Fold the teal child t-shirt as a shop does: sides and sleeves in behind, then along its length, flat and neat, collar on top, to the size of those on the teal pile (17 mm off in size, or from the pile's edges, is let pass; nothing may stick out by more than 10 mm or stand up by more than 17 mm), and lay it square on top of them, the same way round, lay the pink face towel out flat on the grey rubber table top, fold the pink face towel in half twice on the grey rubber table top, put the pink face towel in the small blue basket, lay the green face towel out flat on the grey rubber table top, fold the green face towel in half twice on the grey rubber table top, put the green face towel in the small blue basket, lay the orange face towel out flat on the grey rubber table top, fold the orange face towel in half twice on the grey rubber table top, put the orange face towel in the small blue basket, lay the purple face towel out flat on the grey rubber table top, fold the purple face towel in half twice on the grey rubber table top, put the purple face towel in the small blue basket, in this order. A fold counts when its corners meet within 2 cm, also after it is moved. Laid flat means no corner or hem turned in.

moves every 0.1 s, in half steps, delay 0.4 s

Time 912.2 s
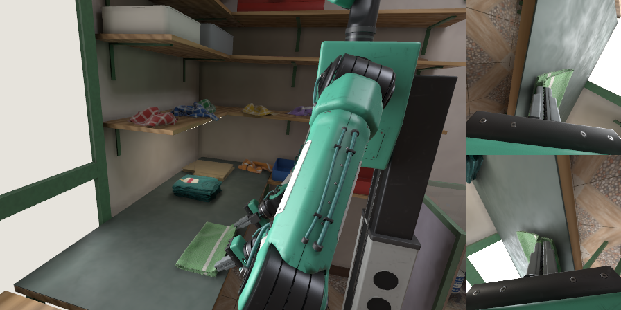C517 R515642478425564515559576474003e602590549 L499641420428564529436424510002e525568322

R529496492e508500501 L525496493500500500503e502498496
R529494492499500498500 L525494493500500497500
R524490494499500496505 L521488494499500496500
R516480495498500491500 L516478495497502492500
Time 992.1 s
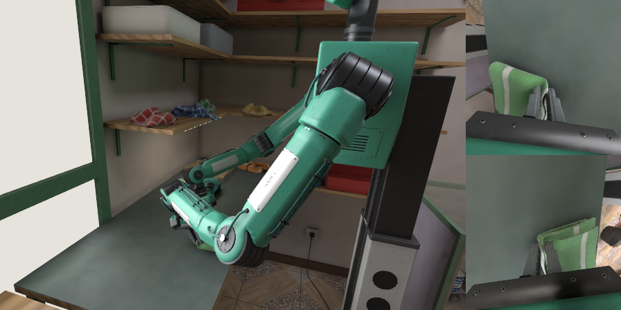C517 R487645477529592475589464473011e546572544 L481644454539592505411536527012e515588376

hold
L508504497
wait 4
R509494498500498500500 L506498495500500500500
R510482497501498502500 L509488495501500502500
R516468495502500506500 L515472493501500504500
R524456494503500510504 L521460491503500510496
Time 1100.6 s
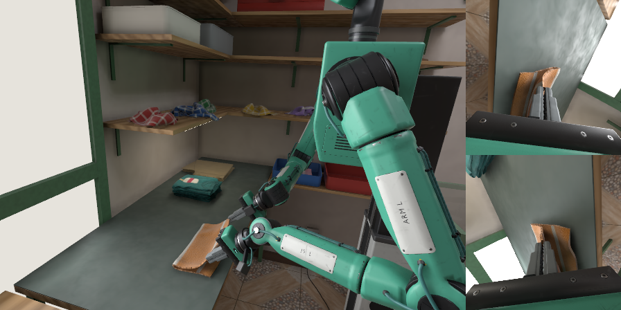C517 R509633476425564516559576474003e592589550 L492633419428564528436424511002e599586340

hold
L502498499
hold
R502500499 L502500499
R506504498e497498502 L506504498
R509510498 L510510497
R512516499 L513516497502500499500
R513522497 L513520497
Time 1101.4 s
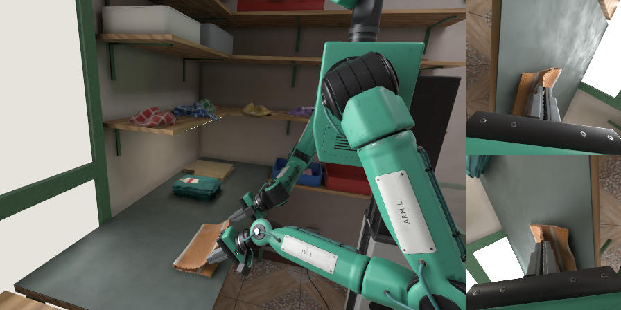C517 R509634476425564516559576474003e593589550 L492633419428564528436424511002e599586340

R512524499498500501500 L512522499
R509522498 L509524498
R507518499 L507518499
R504512499 L504512499
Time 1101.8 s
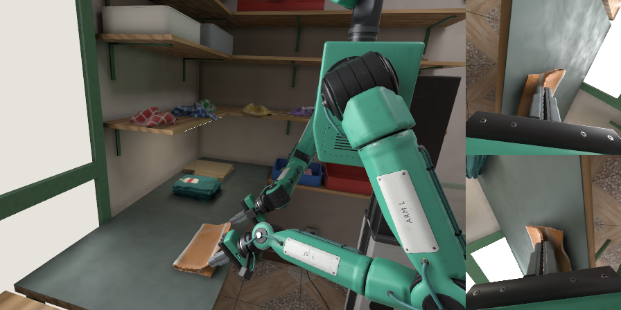C517 R511637476425564516559576474003e593589550 L494636418429564528436424511002e601585340

hold
R502500499
hold
hold
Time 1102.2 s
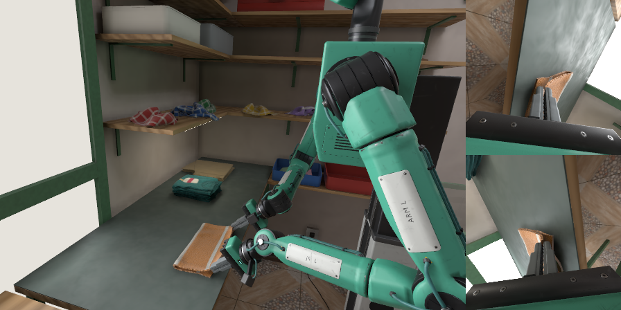C517 R512641476424564515559576474003e595589549 L495640418429564528436424510002e602585341

hold
hold
R502500499
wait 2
R502498499500500500512 L503498500500500500513
R504496499 L506498498
R509494498502500499514 L510498497500500500503
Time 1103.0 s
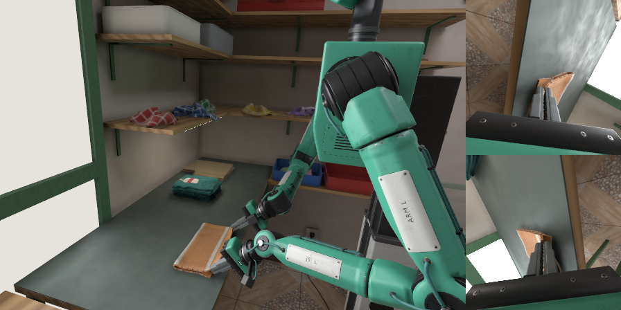C517 R512642476424564515559576474003e595590549 L495641418429564528436424510002e602585341

R519492495 L518494494
R525490493499500498500 L525490493499500498503
R522480493498498494500 L521478494498500494500
R515470496497498490503 L513468497497500490500
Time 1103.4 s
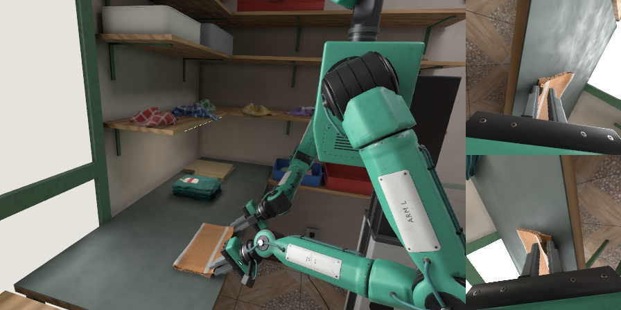C517 R512642475425564515559576474015e595590549 L496641418429564528436424511015e603585341

R507468499497500490500e489492511 L506468498497500490500
R504474499498500491500 L503474498498500494500
R502484499 L502484499
L503494500499500498500
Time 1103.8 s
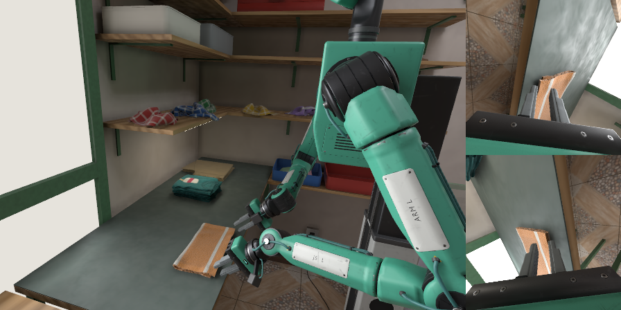C517 R517639474426566514561575474019e597590549 L500639417430566528434426511021e605583339

hold
hold
hold
Le469494471
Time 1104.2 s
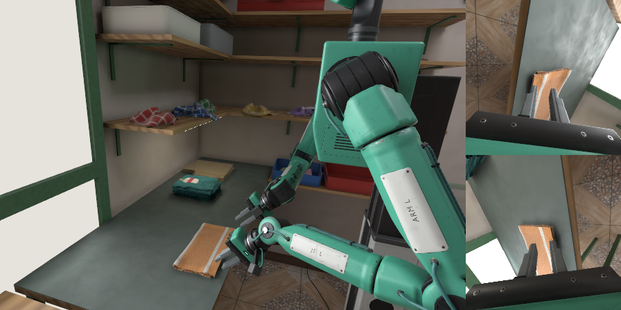C517 R518634474430571513566570473022e595588551 L500633416434570527430429512021e602582336

Le436490444
Le419486439
L500498500e416484444
Le415482450
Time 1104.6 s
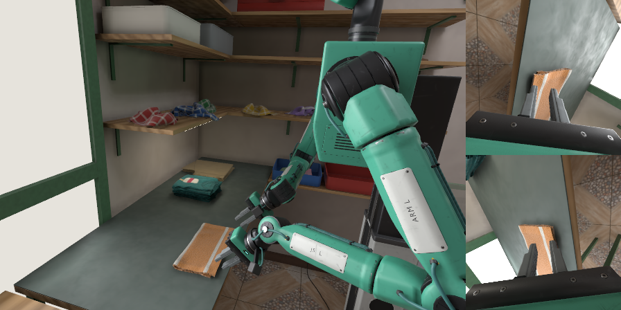C517 R517634474430570513566570473022e595588551 L501633416434570527430430513021e602583336

L501498502500502500500e413482456
R503498500 Le411480460
Le411478468
Le412476475
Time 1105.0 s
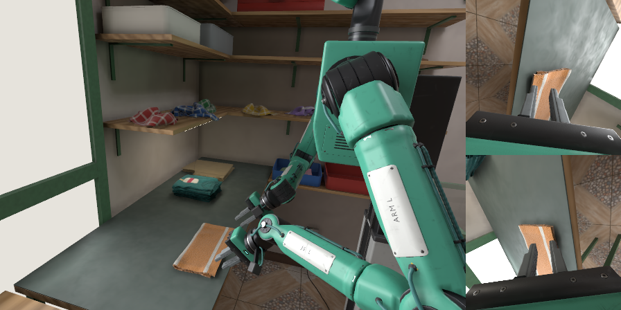C517 R517634474430570513566570473022e595588551 L501633416434570526430430513021e586580324

Le414476481
Le416476487
Le418476493
Le422476497
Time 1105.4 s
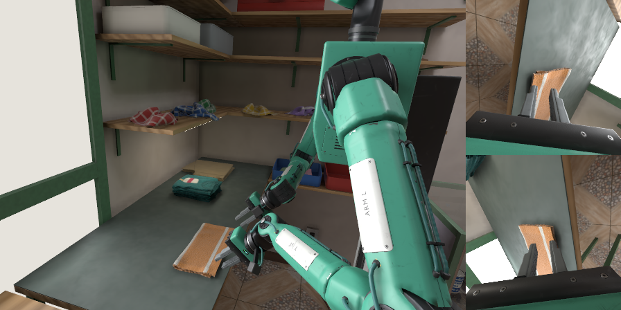C517 R518634474430570513566570473022e595588551 L501633416434570527430430513021e567576316

Le424476501
L501498502e428476505
Le431476508
Le432476510
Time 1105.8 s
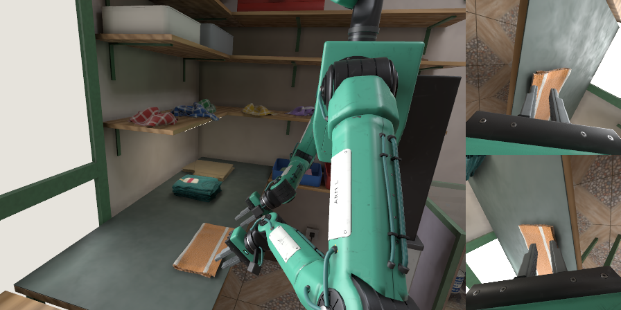C517 R518634474430570513566570473022e595588551 L501633416434570527430430513021e549570313

Le443480511
hold
hold
L504498502501500502500
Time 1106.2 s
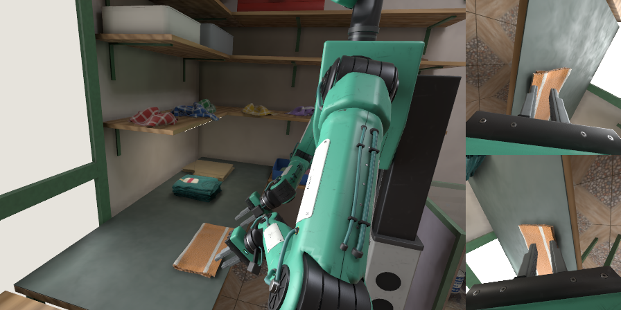C517 R517634474430570513566570473022e595588551 L501633416434570526430430513021e533565314

L503498500
hold
Re486496508
Re462486517
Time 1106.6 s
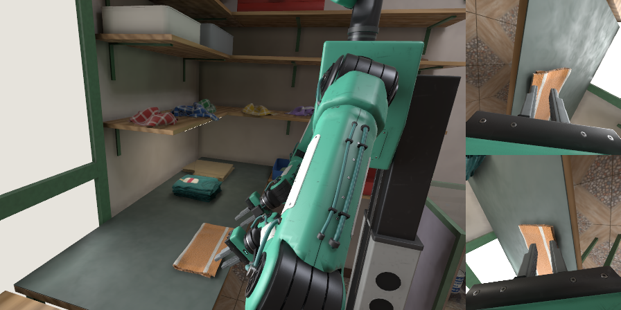C517 R517634474430570513566570473022e595588551 L501633416434570526430430513021e526563315

R500498500e443478521
Re438474521
Re436472519
Re435470515
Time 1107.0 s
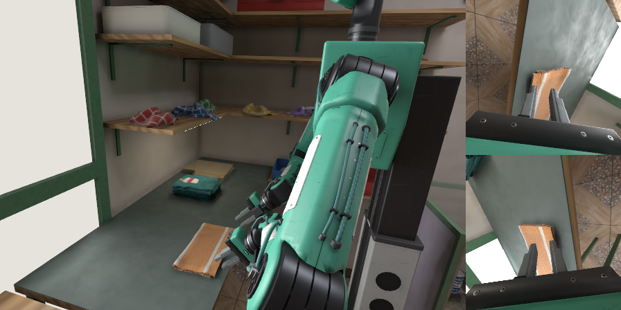C517 R518634474430570513566570473022e594588551 L501633416434570527430429513021e527563315

R501498502e440470511
R501498502e462480507
R503498500500500500500e485492504
hold
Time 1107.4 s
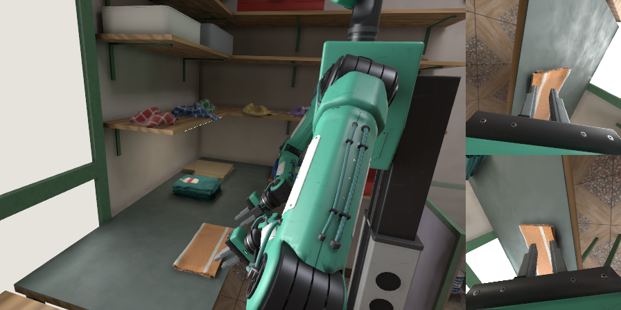C517 R517634474430570513566570473022e581583556 L500633416434570527430429513021e527563315

hold
hold
R499492498495504496500 L500492503496506495500
R496482495490508490503 L498484504490510490500
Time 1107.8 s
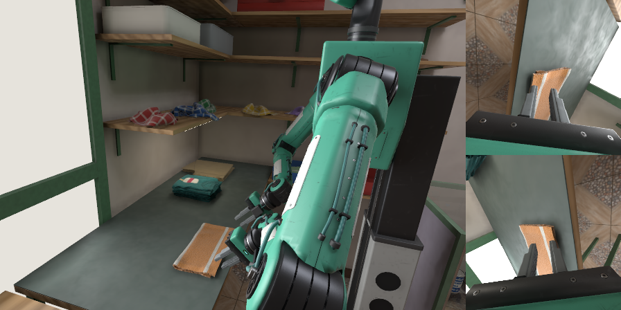C517 R517634474430570513566570473022e573579557 L501633416434570527430429513021e527563315

R494474492486512485500 L495474504483514488500
R491470489484516482504 L494470505482520486500
R491470485482518481500 L491470505481522485500
R491472482482516481500 L490472503479520483500
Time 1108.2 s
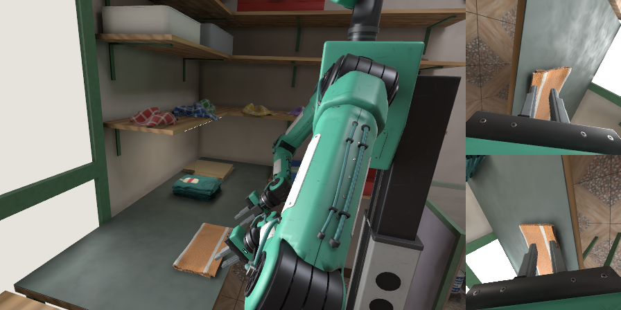C517 R517633474432572513567568470022e573579557 L500632416436572527429431516021e526562315

R494476482482516481500 L489478506479520483500
R494482479482518481504 L489484506481522485500
R494490476485520484500 L488490507483522485500
R494496476487522487500 L486494505486524485497e461474512
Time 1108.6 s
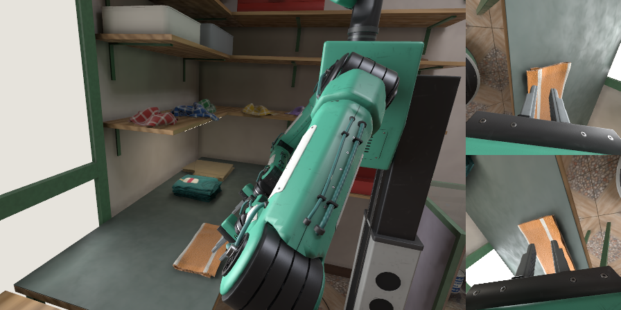C517 R515627471444582510571554455027e571579555 L499626417449582524426443536021e519557315

R495500474490524490500 L482498506489526486500
R492500473491528492500e487516457 L478502507491528485500
R491500469492528493500 L473502508492528483500
R491502466492528493500 L471500508493528485500
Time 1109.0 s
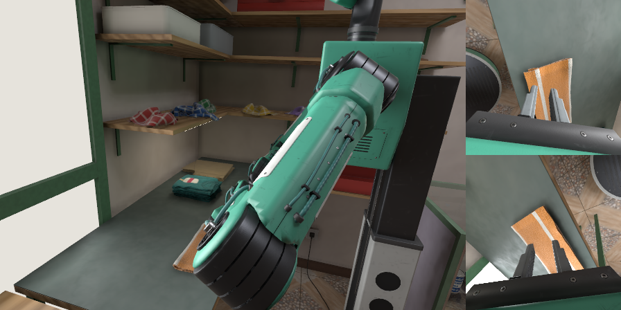C517 R513624466457590507570538439031e569581550 L496624418463591520428458555021e511552318

R492502463491528492500 L471500508493528485500
R491500462492528493503 L472500509493530485500
R491500459492528493500 L469500509493530485497
R491500459492528493500 L469500509493528485500
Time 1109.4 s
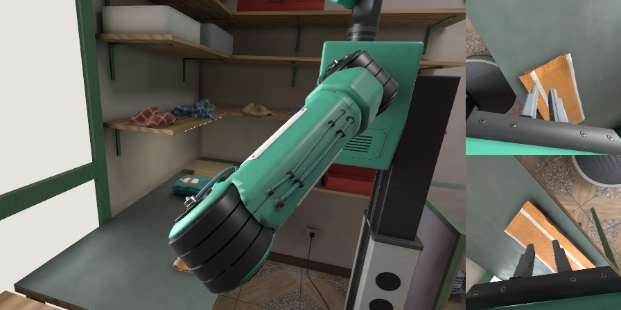C517 R511624459465593509558529424031e567585541 L490624420478596519437471572018e504546320

R491502459492528493500 L472500507493528485500
R491502459492528493500 L475502507493528485500
R490500457491528495500 L479502506493528485500
R491502456491528495500 L482500506493528485500
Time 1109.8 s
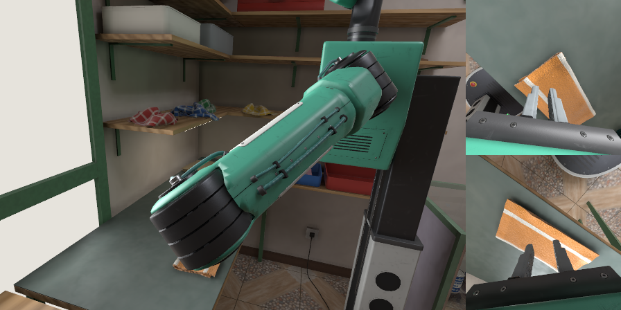C517 R508624450473596510541521411034e565589528 L483625421493598518452481586015e498542324

R491504456495528496500 L485500504493530488500
R491504456499528498500 L488504504494532492500
R490508457500526500500 L491512505495532496500
R489510460501524502500e485492451 L492514506496530498500
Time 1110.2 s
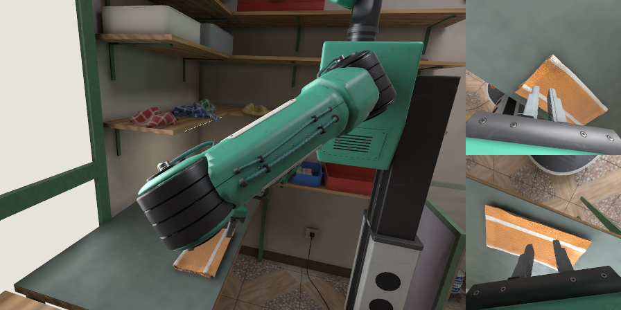C517 R505625441480598509522513403034e565592515 L477625422509599513470490595015e492540329

R494506476501516502500e466482489 L495508504498518497500
R499500493e447472526 L500502503499506498500
R501498502e438466541
Re437462539
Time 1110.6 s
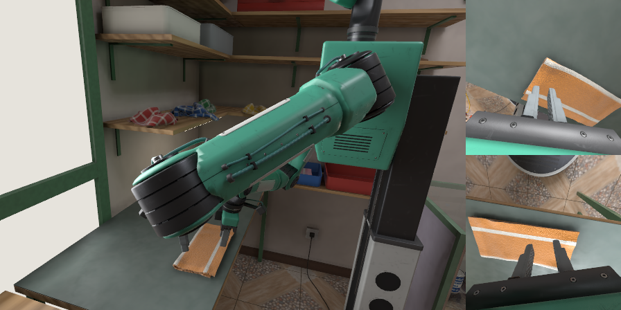C517 R503627431484598511501512401034e564593501 L474627423516598506493496600015e488540336

R501498502e439458535
Re438452531
R501496502e438448528
Re440446524
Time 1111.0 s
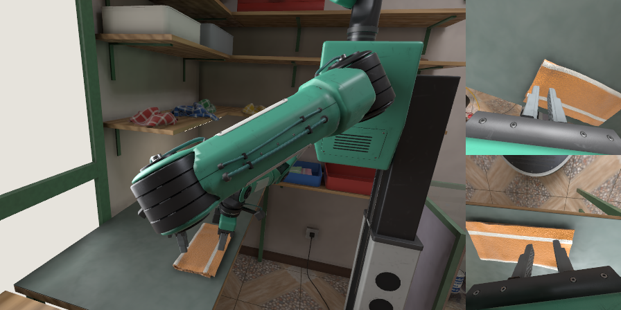C517 R502628429484598513497512401034e554587504 L473628424518598504498497600015e487541338

R499500496500504500500e451452508 L501500502500504500497
R496510478500514500500e473476475 L498512504497516500500
R492518461500524500500 L496524505496528498500
R490522452501526502500 L497528510495534496500
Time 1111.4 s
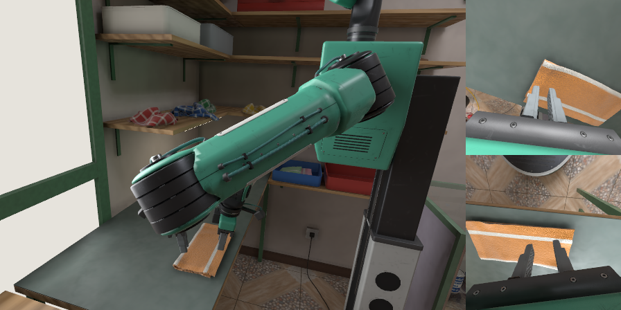C517 R502628429484598513497512401034e541577510 L473628423518598504498496600015e487541338

R489520453501524502500 L498526507495532496500
R491514466501520502500 L501522507496524498500
R496510478501514502500 L501514504497514500500
L502504503500506500500
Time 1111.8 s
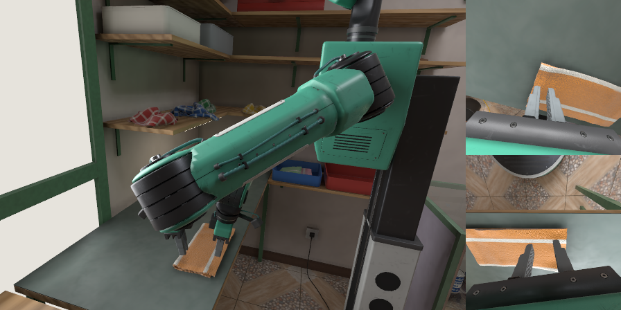C517 R500631423486598515484513402034e535572506 L472632424519598499513498599012e485542342

hold
L503498500
R503498500
L503502500
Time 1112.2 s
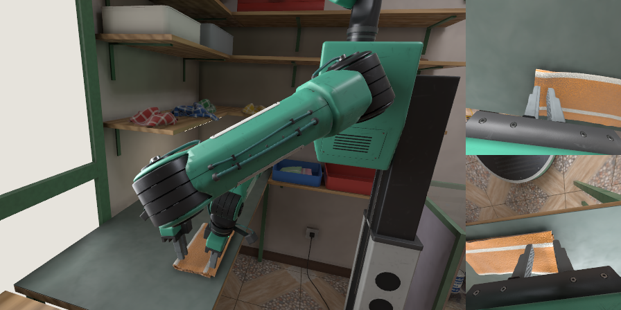C517 R498634416487597518472514405034e536573494 L472637425520598494528501596012e484544348

L506510501
L506518501498502501500
L506522501
L503518500
L503510500
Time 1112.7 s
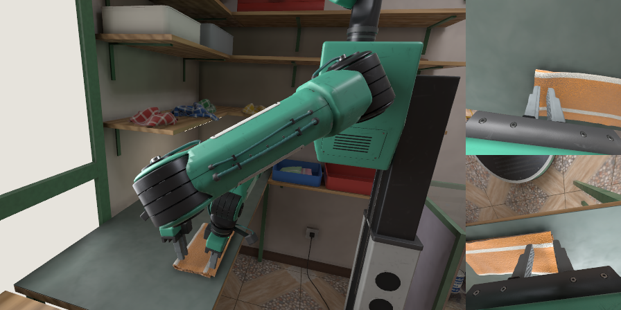C517 R498634416487597518472514405034e536573494 L472637425520598494528500596012e484544348

hold
L503498500
hold
hold
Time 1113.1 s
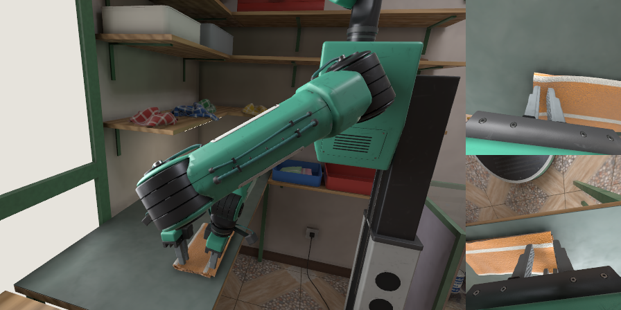C517 R498634416487597518472514405034e536573494 L473641425520598493529501596012e484547349

hold
L501496502
hold
L504496502
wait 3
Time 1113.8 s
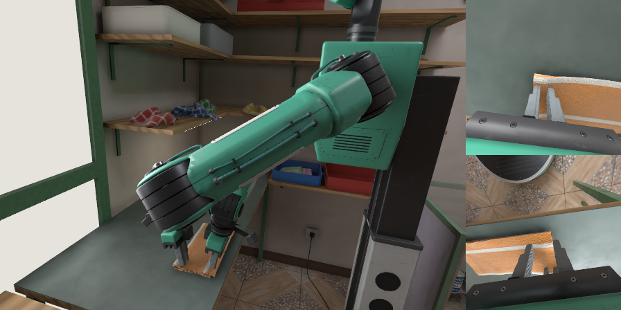C517 R498634416487597518472514405034e536573494 L473642425520598493529501596012e484547349

L501500502
L501502502
L503504500
L503504500
L503504500
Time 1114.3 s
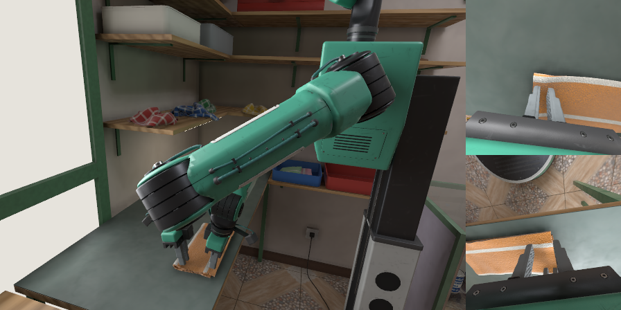C517 R498634416487597518472514405034e536573494 L473642425520598493529501596012e484547349

L503504500
L503504500
L501504502
L501504502
